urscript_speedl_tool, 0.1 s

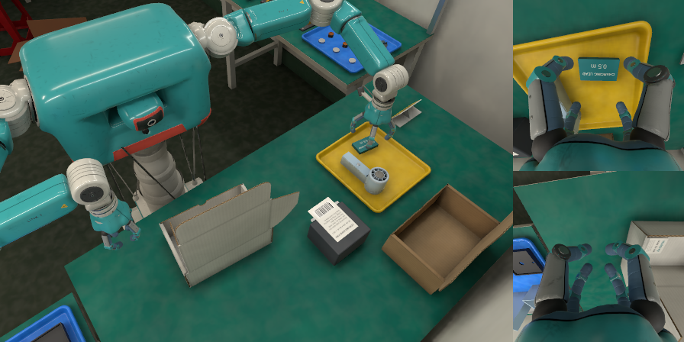R -317 800 390, 4 100 -4, 97 -4 -23, 31, tips 0 -22 123, 22 0 123, 0 22 123, -22 0 123. L 362 871 779, 0 100 0, 28 0 96, 91, tips 0 52 123, 52 0 124, 0 -52 123, -52 0 123. Base. Camera 941, 0 81 59, 100 0 0

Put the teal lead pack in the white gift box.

speedl(in_tool([0.000, 0.000, 0.000, 0.00, 0.00, 0.00]), a=5) # right
rq_move(192) # right
set_thumb([0.000, 0.000, 0.000]) # right
set_index([0.000, 0.000, 0.000]) # right
set_middle([0.000, 0.000, 0.000]) # right
set_ring([0.000, 0.000, 0.000]) # right
speedl(in_tool([0.005, -0.004, 0.144, -0.01, 0.01, 0.04]), a=5) # left
rq_move(70) # left
set_thumb([0.000, 0.000, 0.000]) # left
set_index([0.000, 0.000, 0.000]) # left
set_middle([0.000, 0.000, 0.000]) # left
set_ring([0.000, 0.000, 0.000]) # left
set_base([0.000, 0.000, 0.00])
